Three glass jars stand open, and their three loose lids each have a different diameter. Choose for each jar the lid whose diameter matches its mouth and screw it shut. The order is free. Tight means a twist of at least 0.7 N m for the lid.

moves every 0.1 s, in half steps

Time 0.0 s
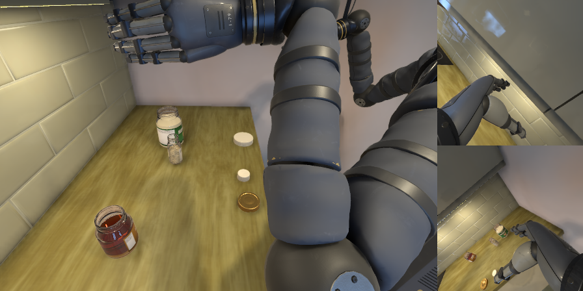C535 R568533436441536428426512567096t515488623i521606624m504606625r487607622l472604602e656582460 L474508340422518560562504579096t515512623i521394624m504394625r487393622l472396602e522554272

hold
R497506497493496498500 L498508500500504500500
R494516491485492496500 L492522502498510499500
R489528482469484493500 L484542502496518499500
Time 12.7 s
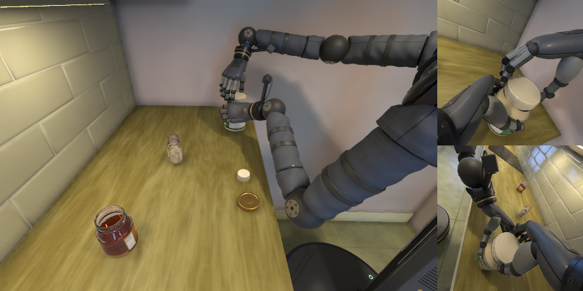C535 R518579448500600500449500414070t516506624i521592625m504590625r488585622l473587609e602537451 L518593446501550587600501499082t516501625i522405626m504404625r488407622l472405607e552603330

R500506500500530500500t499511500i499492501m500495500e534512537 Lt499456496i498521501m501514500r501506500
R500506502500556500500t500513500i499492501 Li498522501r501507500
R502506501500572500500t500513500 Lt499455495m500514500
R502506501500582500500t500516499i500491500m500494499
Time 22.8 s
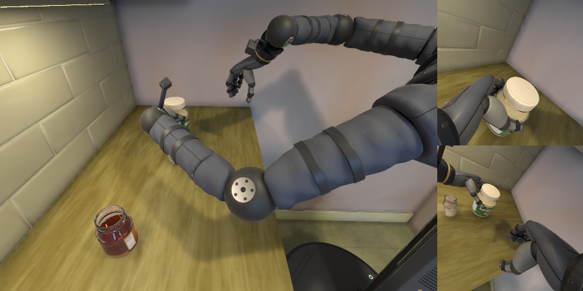C535 R518566414500600501424500565056t515512625i521582626m504584626r487585622l472587609e600521449 L459586418548550572584499445081t514501625i520405626m503404626r487407622l472405607e514571313

R504498441498460500500 L458516479502514501500
R504498441498460500500 L479522489
R506498441500462500500 L492520494500504500500
R506498441500462500500e497498495 L501514498
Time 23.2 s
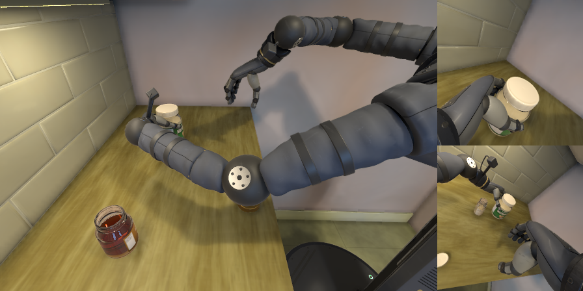C535 R518566402501600500409500541061t515509625i521585626m504585626r487585622l472587609e599522448 L454592416552549570580499441081t515501625i520405626m503404626r487407622l472405607e514570321

R504498441500460500500 L504508499500500502500t504468499i500515501m501510500r501504500l500501501
R505500443500460502500 Lt501491501i500504501m500503500r500501500l500500501
R503504446498462500500 L504504499500500502500t499501500i500499500m500499500r500499500l500499500
R502514450498462500500 L500504498500500500500t499502500i499498500m500498500r500497500l500498499
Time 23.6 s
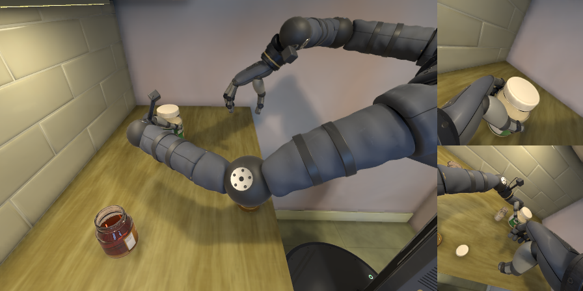C535 R519566391500600501401500516061t515509625i521585626m504585626r487585622l472587609e598523447 L455592416551549571581502441085t515503625i520403626m503404626r487406622l472406607e514571321

R500522457498460500500 L500504500497500497500t499502500i499498500m500496500r500496500l500495498
R501534463500460500500 Lt500503500i499498500m500495500r500494500l500495497
R500542467500462500500 Lt500507499i500494499m500492500r500490500l500492496
R501546471500462500500e500530498 Lt501508498i501493498l500492496
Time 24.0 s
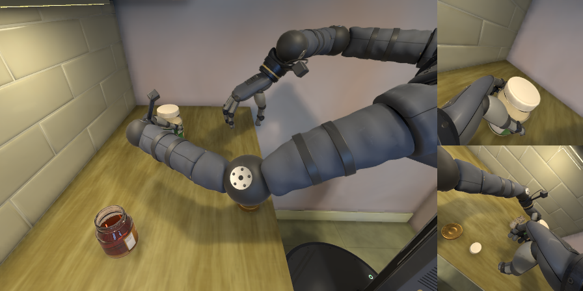C535 R519574381500600501401500483061t515509625i521585626m504585626r487585622l472587609e597529446 L455593416552549570581500441096t515509624i520397625m503396626r487397622l472400605e514570321

R501548471498460500500e500526498 Li501494498m501496500r501494499
R501550471498460500500e496530493 Lt500502499i501498499
R501550471500462500500 Lt500499500
R501548471500462500500
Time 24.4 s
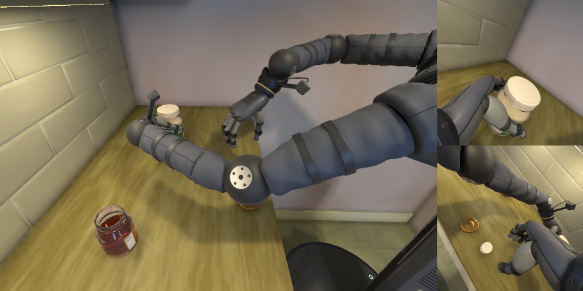C535 R519585375500600500411500455061t515509625i521585626m504585626r487585622l472587609e597535444 L455593416552549570581500441096t515512623i521394624m504394626r488393621l472396602e514570321

R501548471500462500500
R502544473500464500500
R502540475498466500500 Ll499499500
R502532481498474500500
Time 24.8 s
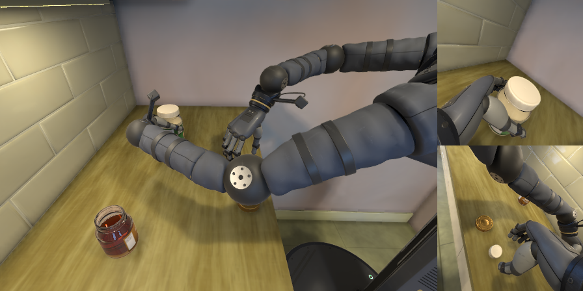C535 R519594370501600500425500434061t515509625i521585626m504585626r487585622l472587609e595542440 L455593416552549570581500441096t515512623i521394624m504394626r488393621l472396602e514570321

R501520487500482502500
R501510494
R502502500500498500500
hold
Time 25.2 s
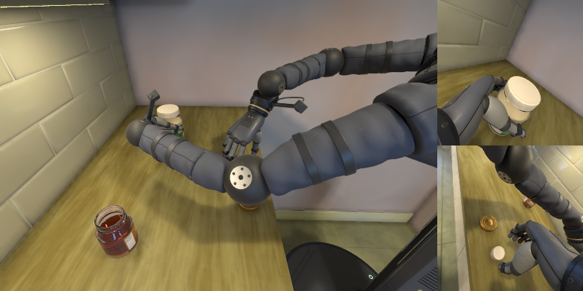C535 R519596368500600500429500430061t515509625i521585626m504585626r487585622l472587609e595545439 L455593416552549570581500441096t515512623i521394624m504394626r488393621l471395602e514570321

hold
R500500500
hold
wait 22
L496492491
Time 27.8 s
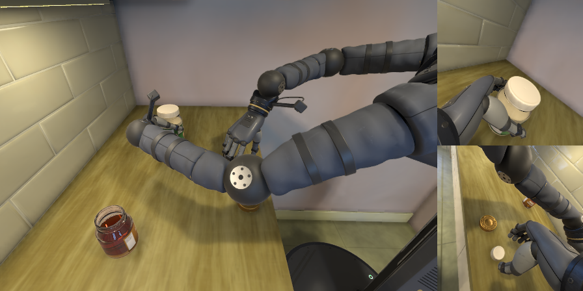C535 R519596368500600500429500430061t515509625i521585626m504585626r487585622l472587609e595545439 L455593416552549570580500441096t515512623i521394624m504394626r488393621l471395602e514570321

L487482480
L478470470
L472464461
L471462456500498500500
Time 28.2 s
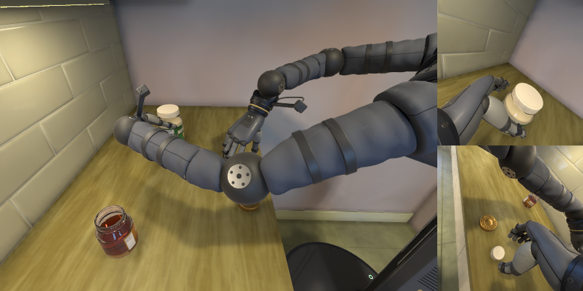C535 R519596368500600500429500430061t515509625i521585626m504585626r487585622l472587609e595545439 L450587409551549570581500441096t515512623i521394624m504394626r488393621l471395602e512567319

L472460451500496500500t500490502i500508502m500504500r500505500l501503502
L481468447500492500500t500484502i500516502m500512500r500513500l501509505
L497480443500486500500t500491501r500512500
L517498440498478500500t500495500i500504500m500511500r500511500l500509504e524510393
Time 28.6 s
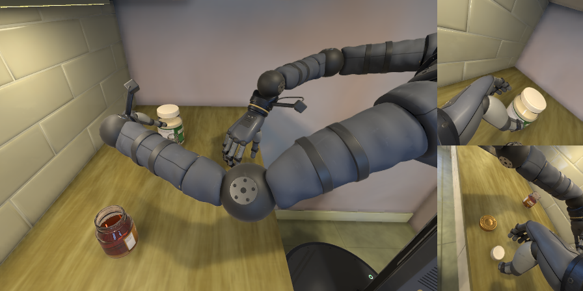C535 R519596369500600500429500430061t515509625i521585626m504585626r487585622l472587609e595545439 L447581400547550573584500446078t515499625i521408626m504404626r488404621l472403606e512566310

L530508437498470500500t500497500i500502500m500504500l500504502
L540516435498466500500m500504500l500503501
L542514436500466500500t500489500i500506500m500501499
L542514445500470500500t500499500i500501500m500502500
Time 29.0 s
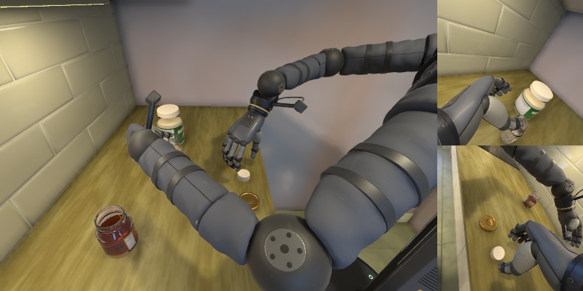C535 R519596368500600500429500430061t515509625i521585626m504585626r487585622l472587609e595545439 L454584384525551582596500471067t515493625i521412626m504410625r488410621l472408608e520563282

L538514452500472500500t500490500i500504500m500503500
L535516457500474500500t500504500i500498500m500501500l500501501e521440435
L534512461500478500500e530476452
L533510465500480498500l500501500e541520463
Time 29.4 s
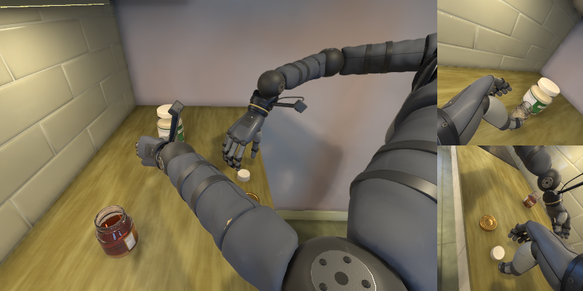C535 R519596368500600500429500430061t515509625i521585626m504585626r487585622l472587609e595545439 L460587376511552585599500487067t515493625i521411626m504411625r488410621l472408608e525552268

L525510467500480498500m500499500e549546472
L519510469500482500500l500498499e549552480
L511506479500488500500
hold
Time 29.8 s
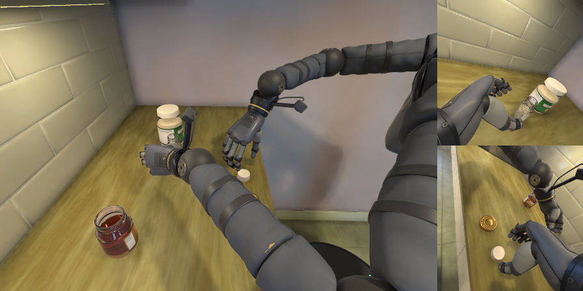C535 R519596368500600500429500430061t515509625i521585626m504585626r487585622l472587609e595545439 L464589370501552586600500499070t515496625i521410626m504410625r488410621l473412609e534561263

hold
hold
hold
hold
hold
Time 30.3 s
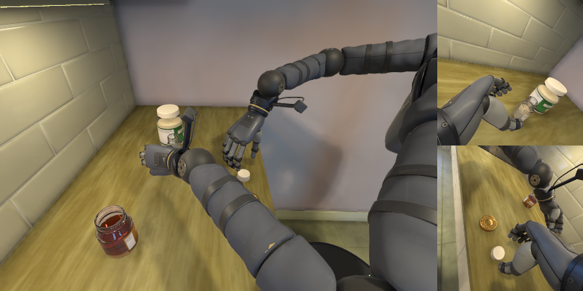C535 R519596368500600500429500430061t515509625i521585626m504585626r487585622l472587609e595545439 L464589370501552586600500499070t515496625i521410626m504410625r488410621l474412609e535562263

R500510502 L500508508
R500524502 L500516518
R500538502 L500526533
R500546502 L500532543
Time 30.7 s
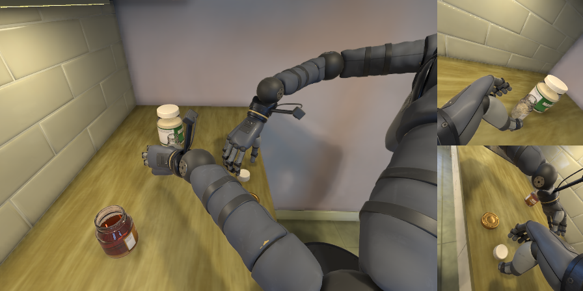C535 R519601369500600500429500430061t515509625i521585626m504585626r487585622l472587609e595547438 L464592374501552586600500499070t515496625i521410626m504410625r488410621l474412609e534566266

R500544502 L502538549
R500538502e508536492 L502538549
R500526500e506532492 L502532543
R502516500t500503500i500496500m500496500r500496500l500495500 L503526536t500497500i500503500m500504500r500504500l499502500
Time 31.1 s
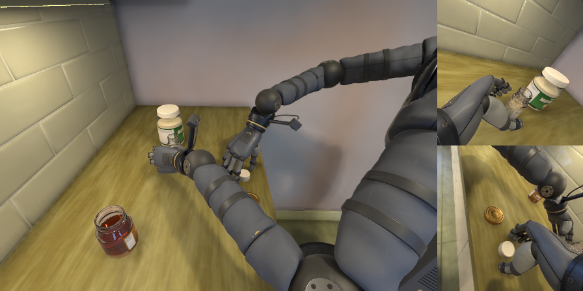C535 R519609369500600500429500430061t515509625i521585626m504585626r487585622l472587609e597554437 L464600385501552586600500499070t515496625i521410626m504410625r488410621l474412609e534576276

Rt500511500i500488500m500488500r500488500l500487500 L502518526t500490500i500510500m500512500r500512500l499509500
R502502500t500511500m500488500r500488500l500488500 L500510516t500490500i500510500m500512500r500512500
R500500500500502500500t500511500i500489500m500493500r500489500l500495500 Lt500490500i500510500m500512500r500512500
Rt500503500m500495500l500496500 Lt500490500i500507500m500505500r500505500l499505499
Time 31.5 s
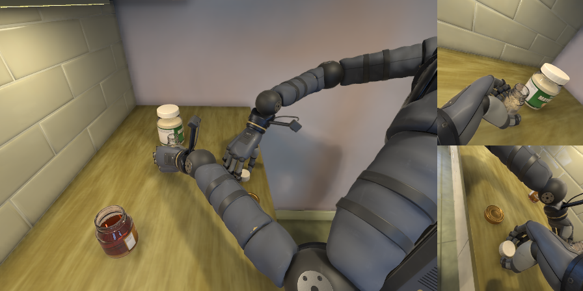C535 R519610369500600500428500430037t515521625i521572626m504573626r487572622l472575609e597555437 L464602388501552586600500499046t515485625i521422626m504424625r488424622l473421609e534580280

Rt500503500 Lt500496500i500505500m500505500r500505500l500503500
R502500500500498500500t500507498i500496499m500498499r500495500l500493500 Lt500497500i500505500l500504500
Rt502523494i499489497m500495498 Lt500494498i500505499m500502499r500506500l500505500
Rt503532489i499483495m500492497 Lt501477494i500512497m500506498
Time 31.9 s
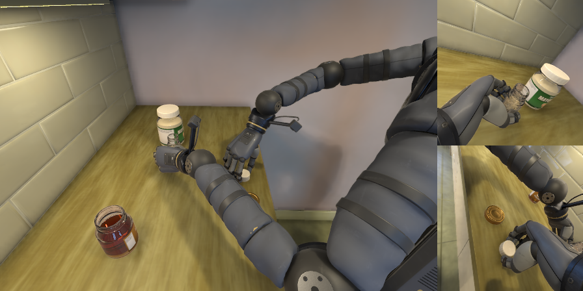C535 R519610369500600500429500430032t515524624i521571626m504571625r487566622l472568609e597555437 L464602388501552586600500499038t515480624i521428625m504426625r488429622l472427609e534580280

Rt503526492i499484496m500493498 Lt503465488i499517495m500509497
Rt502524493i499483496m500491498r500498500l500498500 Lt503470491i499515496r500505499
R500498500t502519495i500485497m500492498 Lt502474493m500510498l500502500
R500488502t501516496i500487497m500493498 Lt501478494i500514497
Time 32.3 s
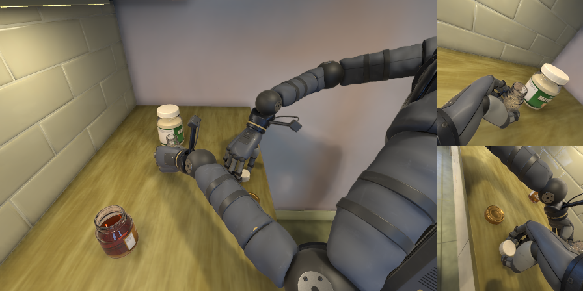C535 R519609369500600500429500430032t515524624i521571626m504570625r487564622l472567609e597555437 L464602388501552586600500499035t516478624i520428625m504427625r487431622l472430609e534580280

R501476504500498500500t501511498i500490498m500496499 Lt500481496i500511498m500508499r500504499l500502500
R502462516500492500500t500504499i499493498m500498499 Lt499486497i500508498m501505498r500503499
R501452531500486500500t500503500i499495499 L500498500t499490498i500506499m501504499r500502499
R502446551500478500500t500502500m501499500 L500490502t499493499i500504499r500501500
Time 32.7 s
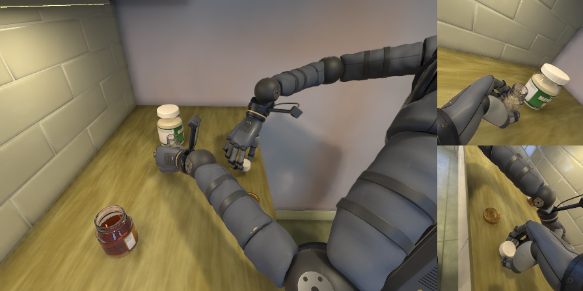C535 R520601373500600500434500425033t515521624i521570625m504570625r487564622l472566609e597551440 L464602388501552585600500499037t516479624i521428625m504427625r487431621l472431609e534580280

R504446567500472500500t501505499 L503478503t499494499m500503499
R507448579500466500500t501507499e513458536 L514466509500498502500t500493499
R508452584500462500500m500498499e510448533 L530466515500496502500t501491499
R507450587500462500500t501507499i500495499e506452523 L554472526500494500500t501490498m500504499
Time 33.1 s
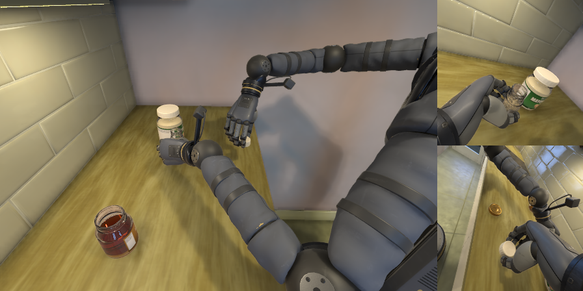C535 R521591388500600500452500412033t515522624i521570626m504570625r487564622l472566609e600543447 L467597389499552585600500500037t514480624i521429625m504427625r487431622l472431609e535581281

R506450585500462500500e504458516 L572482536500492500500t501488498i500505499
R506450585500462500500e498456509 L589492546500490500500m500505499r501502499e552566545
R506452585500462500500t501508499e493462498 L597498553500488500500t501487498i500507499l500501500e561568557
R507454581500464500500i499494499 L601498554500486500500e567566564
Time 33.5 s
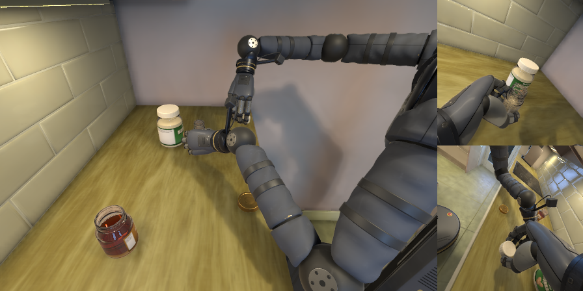C535 R522579409499600500482500402033t515522624i522570626m504570625r487564622l472566609e600535449 L487595400492552585600500509037t515479624i521429625m504427625r488431621l472432609e546594290

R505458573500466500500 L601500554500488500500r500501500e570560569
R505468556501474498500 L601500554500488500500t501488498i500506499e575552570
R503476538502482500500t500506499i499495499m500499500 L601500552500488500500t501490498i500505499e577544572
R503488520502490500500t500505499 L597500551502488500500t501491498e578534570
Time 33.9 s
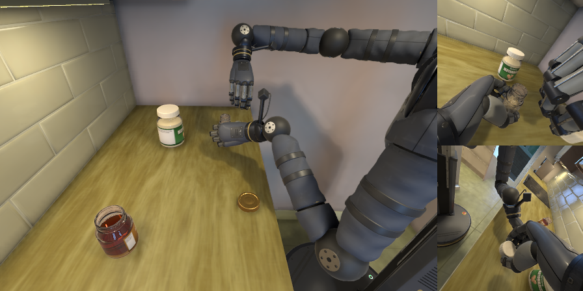C535 R523574419500600500498500400033t515522625i521570626m504570625r487564622l472566609e597530446 L505595410485552584598500518037t515479624i521429625m504427626r487431622l472432609e562606305

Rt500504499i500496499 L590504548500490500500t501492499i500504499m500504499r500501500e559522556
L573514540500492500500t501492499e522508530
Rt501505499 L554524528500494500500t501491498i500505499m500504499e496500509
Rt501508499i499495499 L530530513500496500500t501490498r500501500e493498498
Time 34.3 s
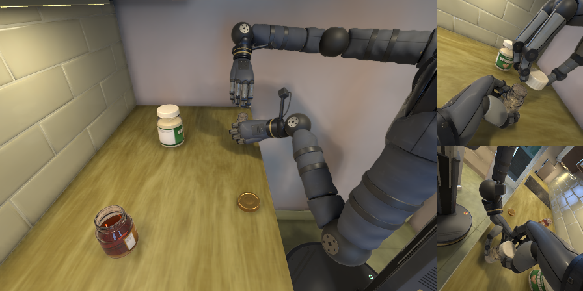C535 R523573420500600500500500400033t515521624i521570625m504570625r487564622l472566609e597530445 L522598419479552583597500525037t515480624i521429625m504427625r487431622l472432609e569609313

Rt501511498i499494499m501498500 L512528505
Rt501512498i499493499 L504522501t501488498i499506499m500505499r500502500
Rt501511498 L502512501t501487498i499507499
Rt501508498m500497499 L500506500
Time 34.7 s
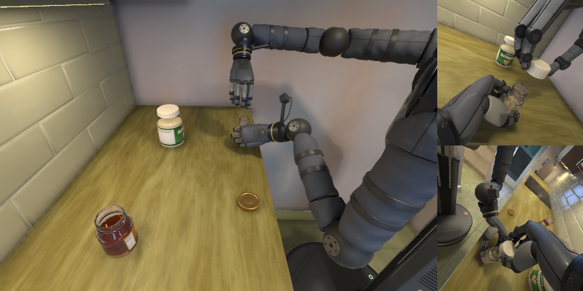C535 R523573420500600500500500400033t515523624i521570626m504570626r487564622l472566609e597530445 L523602419478552583597500525036t515480624i521429625m504427626r487432622l472432609e570609312

Rt501506499i500494498m500498499 Lr500502499
Rt501504499 Lt500489498i500506499
Ri500496499 Lt500490499i500505499
Rt500508499i499495499 Lt500492499m500504499r500501500
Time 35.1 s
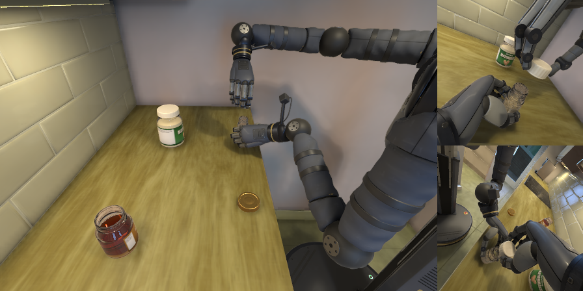C535 R523573420500600500500500400033t515521624i521570625m504569625r487564622l472566609e597530445 L523602419479552583597500525037t516480624i521429625m504428626r487432621l472432609e569609312

Rt501514498i499493499m500498500 Lt500492499i500504499
Rt501518496i499490498m500496499 Lt500493499r501500500l500501500
Rt501516497 Lt500494499i500503499m500503499
Rt501512498i500490498r500499500l501499500
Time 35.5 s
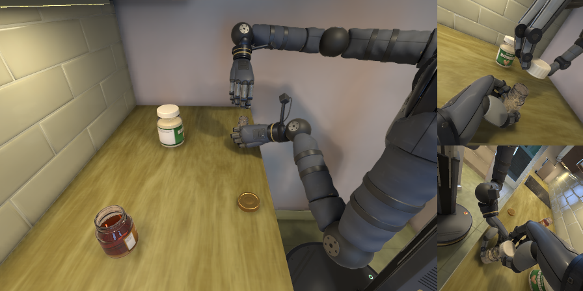C535 R523573420500600500499500400032t515523624i521571626m504570625r487564622l472566609e597530445 L523602419479552583597500525037t516480624i521429625m504428625r488432621l472433609e569609312

Rt501510498i500491498m501496499 Li500503500
R502506500501500504500t500506499i500493499m501497500 Lt500490498i499505499m500504499
R503516497502500510500t500505499i499494499m500498500 Lt500488498i499506499
R507528496506500517500t500504499i499495499e530514540
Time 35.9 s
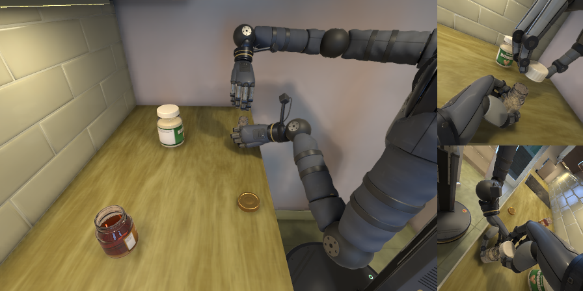C535 R523575419495600502500502400033t515522625i521570626m504570626r487563622l473565609e598531447 L523602419479552583597500525037t516480624i521429625m504428625r488432621l472433609e569609312

R510540498508500523500t501504499i499496499e543516549 Lt499490498
R512542497506500523500t501503499i500497499m500499499
R508534498505500519500t501503500
R503522497503500512500t500506499
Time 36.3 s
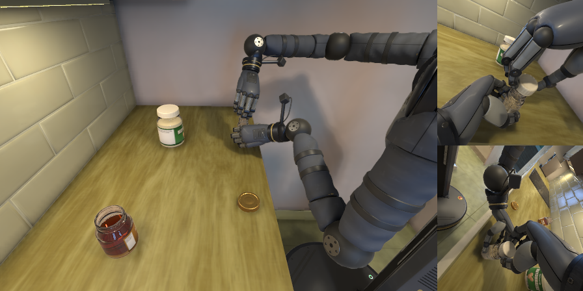C535 R524583419480598507499506400034t515520624i521569625m504569625r487563622l473565609e606535456 L523602419478552583597500525037t516480624i521429625m504428625r488431621l472433609e569609312

R500514498t501511499i500495500m500498500
R496508501t501515497i499492498m501497499
R493504504
R491502504499500494500t501509498i499492498
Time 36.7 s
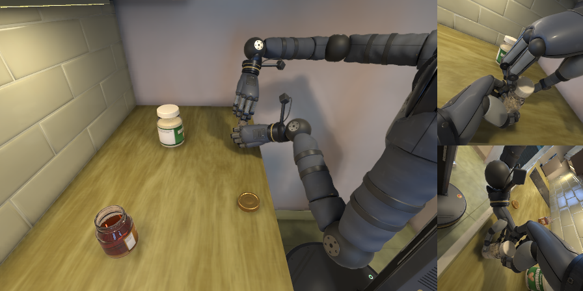C535 R524585419480598506499506400032t515523624i521570625m504570625r487563622l473565609e607536456 L523602419479552583597500525037t516480624i521429625m504428625r488431621l472433609e569609312

R490500502496500484500t500506499i500494499m500497500
R490500502492500475500e461484456
R490502502491500473500
R494502501492500477500t500505499i499495499m500498499
